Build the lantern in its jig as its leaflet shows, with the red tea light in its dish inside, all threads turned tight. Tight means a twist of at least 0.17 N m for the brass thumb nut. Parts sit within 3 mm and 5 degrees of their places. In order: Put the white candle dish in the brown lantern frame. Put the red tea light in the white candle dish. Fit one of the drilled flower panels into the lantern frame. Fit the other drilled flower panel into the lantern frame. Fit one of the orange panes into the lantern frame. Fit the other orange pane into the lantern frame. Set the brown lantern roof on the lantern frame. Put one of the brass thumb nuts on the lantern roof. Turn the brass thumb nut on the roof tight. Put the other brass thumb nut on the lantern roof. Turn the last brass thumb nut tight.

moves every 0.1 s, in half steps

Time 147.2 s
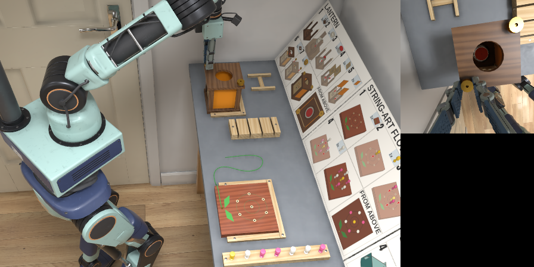C549 R511724534499600501511501401023e496620454

R500500500500616500500
R500500500500618500500e473474522
R500500500500616500500
R500500500500618500500
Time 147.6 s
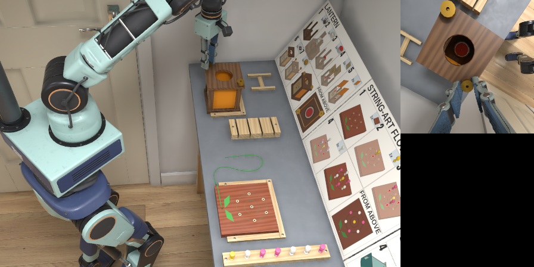C549 R511725534499600501431500428023e490614458

R500500500498618501500
R500500500498618501500
R500500500498616501500e474482523
R500500500500616500500
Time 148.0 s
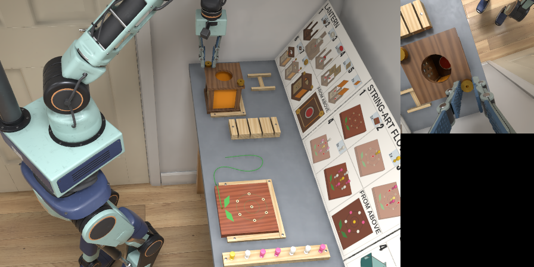C549 R511725534499600501400499497023e483609464

R500500500500618500500
R500500500500616500500
R500500500498614501500e476488522
R500500500498614501500
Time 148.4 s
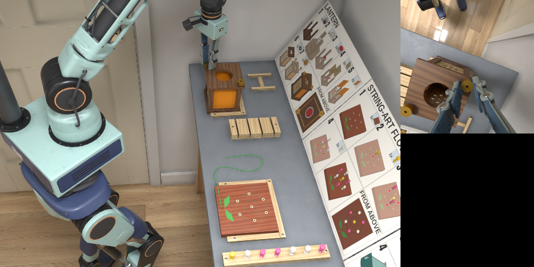C549 R511725534499600501442499581023e477606469

R500500500500618500500
R500500500499618498500
R500500500499618498500e476492522
R500500500500620500500
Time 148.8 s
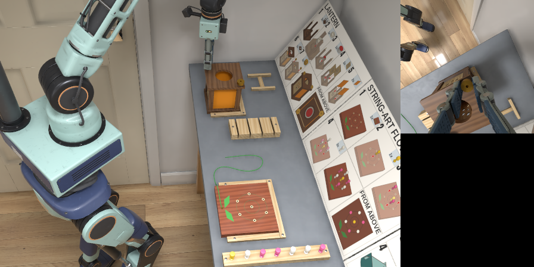C549 R511725534499600501526500597023e472604475

R500500500500620500500
R500500500500616500500
R500500500498606501500
R500500500498588501500
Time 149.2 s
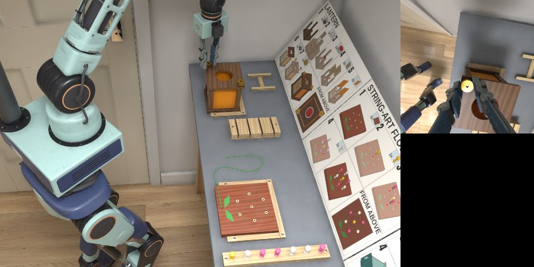C549 R511725534499600501590501543023e466603480

R500500500500572500500
R500500500500566500500
R500500500500554500500
R500500500498544501500e496502505
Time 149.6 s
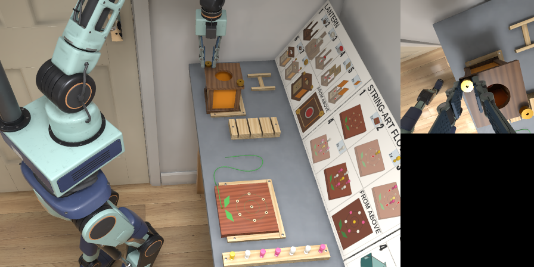C549 R511725534499600501600501497023e463602483

R499500498498530501500
R499500498500520500500
R499500498500512500500
R500500500500496500500
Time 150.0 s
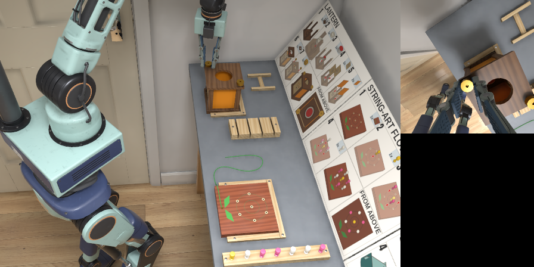C549 R511725534499600501598501482023e463603483

hold
hold
hold
hold
R500500500500498500537
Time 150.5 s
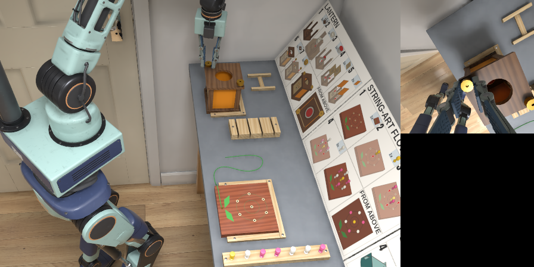C549 R511725534499600501599501484023e463603483

hold
hold
hold
hold
